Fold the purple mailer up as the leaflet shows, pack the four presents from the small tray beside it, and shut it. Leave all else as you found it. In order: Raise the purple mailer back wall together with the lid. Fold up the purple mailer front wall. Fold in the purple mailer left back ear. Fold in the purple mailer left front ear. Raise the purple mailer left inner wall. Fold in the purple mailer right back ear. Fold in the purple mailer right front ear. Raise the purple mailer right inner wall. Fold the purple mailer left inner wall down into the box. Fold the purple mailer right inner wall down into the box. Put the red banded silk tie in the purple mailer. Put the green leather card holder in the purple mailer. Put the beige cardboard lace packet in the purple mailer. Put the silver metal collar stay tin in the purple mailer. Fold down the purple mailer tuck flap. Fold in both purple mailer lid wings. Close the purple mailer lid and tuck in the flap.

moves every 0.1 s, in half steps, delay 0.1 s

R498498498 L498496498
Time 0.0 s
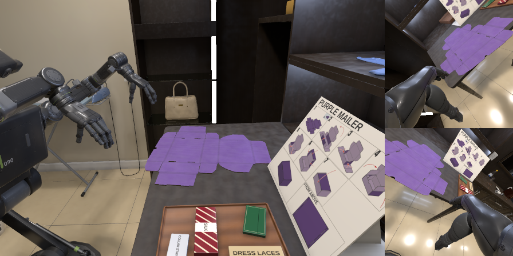C523 R413584428500600500597500477096t515488623i521606624m504606625r487607622l472604602e370546357 L431583537500600500403500523096t515512623i521394624m504394625r487393622l472396602e351571582

R496490498 L496488498
R494474500500500498500e502492504 L494472500500500498500e490472502
R494456500e498478506 L494458500e484446501
R494452500e496468506 L496450500e480428501
R498464498e496474506 L498462498e486434499
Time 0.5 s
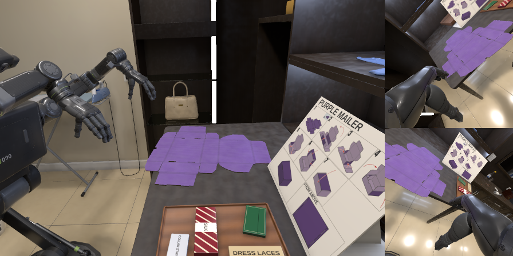C523 R413578428501600500597499477096t515488623i521606624m504606625r487607622l472604602e370544357 L431577538501600500403501523096t515512623i521394624m504394625r487393622l472396602e349565582

R502480496500500502500e502488506 L502478496
R504496496 L504496496500500502500
hold
hold
hold
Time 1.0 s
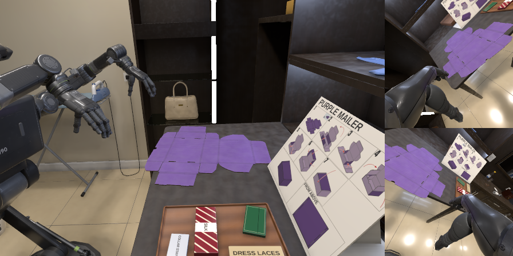C523 R414575428500600500597500477096t515488623i521606624m504606625r487607622l472604602e369541358 L432574537500600500403500523096t515512623i521394624m504394625r487393622l472396602e347555582

hold
hold
B504505501
B511513503
B520523506
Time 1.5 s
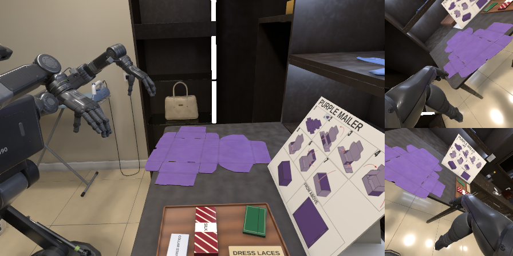C523 R414575429500600500597500477096t515488623i521606624m504606625r487607622l472604602e370541358 L432573538500600500403500523096t515512623i521394624m504394625r487393622l472396602e347555582

B527532508
B533539509
B538546511
B542550512
B544553513
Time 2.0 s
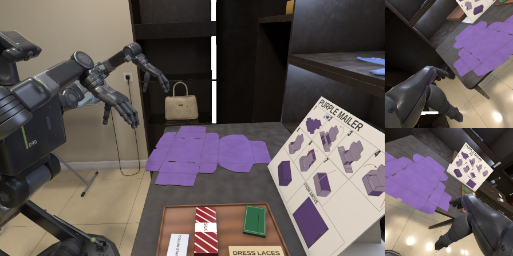C523 R435575447500600500598500481096t515488623i521606624m504606625r487607622l472604602e390541373 L449574557500600500402500519096t515512623i521394624m504394625r487393622l472396602e361555596

B544552512
B542550512
B540547511
B534541510
B529535508
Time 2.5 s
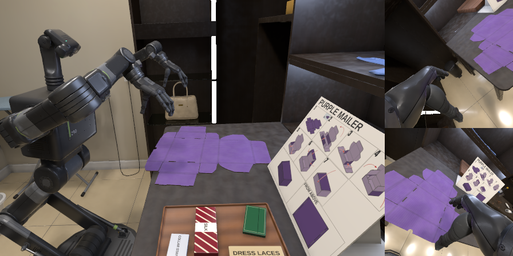C523 R462575474500600500599500485096t515488623i521606624m504606625r487607622l472604602e420541398 L472574584500600500401500515096t515512623i521394624m504394625r487393622l472396602e381555619

L495496495 B522526506
B515517504
hold
hold
hold
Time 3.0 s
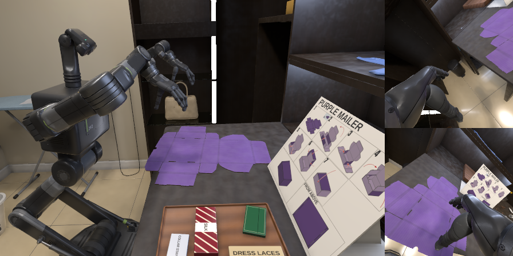C523 R472575484500600500599500486096t515488623i521606624m504606625r487607622l472604602e434541409 L480574594500600500401500514096t515512623i521394624m504394625r487393622l472396602e391555630

hold
hold
hold
hold
hold
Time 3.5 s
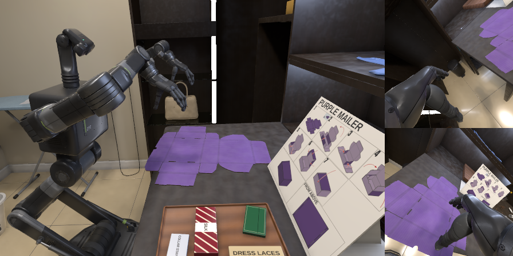C523 R472575484500600500599500486096t515488623i521606624m504606625r487607622l472604602e434541409 L479574594500600500401500514096t515512623i521394624m504394625r487393622l472396602e391555630

R497498496
hold
hold
E491500
E468501
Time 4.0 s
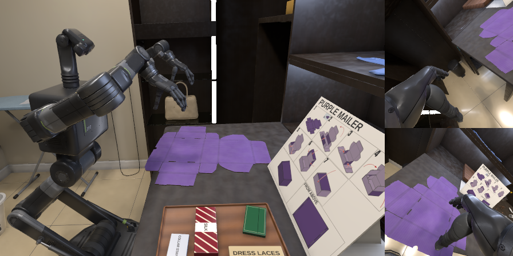C523 R471575483500600500599500486096t515488623i521606624m504606625r487607622l472604602e434541409 L479574594500600500401500514096t515512623i521394624m504394625r487393622l472396602e391555630

E438503
E414504
E410505
E428503
hold
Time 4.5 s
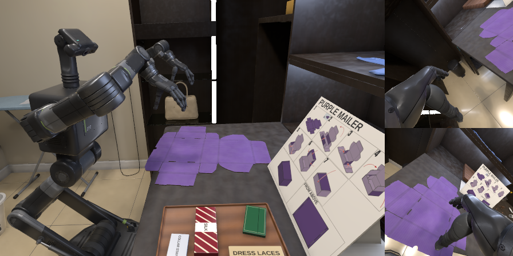C523 R471575483500600500599500486096t515488623i521606624m504606625r487607622l472604602e434541409 L479574594500600500401500514096t515512623i521394624m504394625r487393622l472396602e391555630

hold
hold
hold
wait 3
Rm500499500
Ri498500500m500485500r500492501l500499501
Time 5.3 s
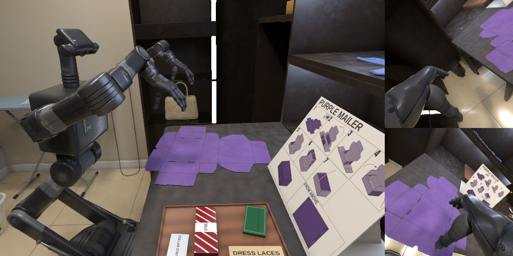C523 R471575483500600500599500486096t515488623i521606624m504606625r487607622l472604602e434541409 L479574594500600500401500514096t515512623i521394624m504394625r487393622l472396602e391555630

Ri496500500m500453485r500462496l502480507
Ri495500500m501445465r502437471l505448498
Rm502458453r502446450l507437471
Ri498500500m502482464r502473451l505458452
Rr501495473l502486464
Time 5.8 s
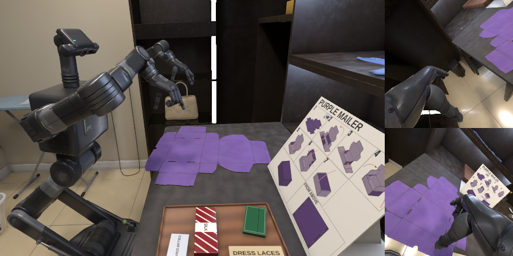C523 R471575483500600500599500486072t515488623i516604624m505546585r489541584l478543589e434541409 L479574594500600500401500514096t515512623i521394624m504394625r487393622l472396602e391555630

Rl500500482
Rr500501497l500501495
R497498499r500500498
R494502502503500503500r500500499l501501499
R489506506509498508500l501500499
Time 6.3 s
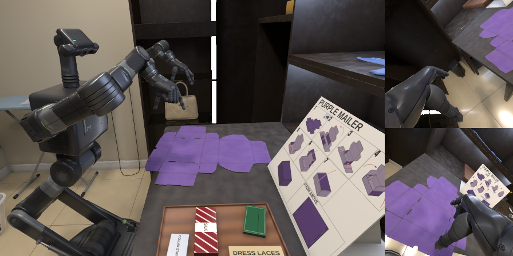C523 R471575483500600500599500486072t515488623i516605624m506543575r490540566l478539561e434541409 L479574594500600500401500514096t515512623i521394624m504394625r487393622l472396602e391555630

R483514512514498512500e502512493
R477518518523498518500e501514489
R469522527528498522500e499514485
R460520532535498529500e501522483
R449520538541500535500e502530480
